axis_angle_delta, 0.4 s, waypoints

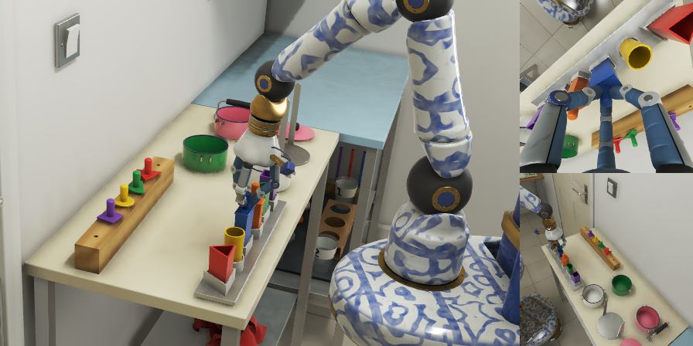R 365 -189 133, 11 -4 -99, 99 1 11, 11, tips 0 -15 145, 11 7 145, -11 6 144. Base. Camera 612 1194 885, -17 -88 -44, -98 14 10

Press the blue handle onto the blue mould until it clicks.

position: 0.2 0.0 0.0; gripper: 0.0; thumb: 0.0 1.1 -0.5; index: -1.4 -0.9 -0.8; middle: 1.4 -0.7 -0.8
base: 0.0 0.1 0.0
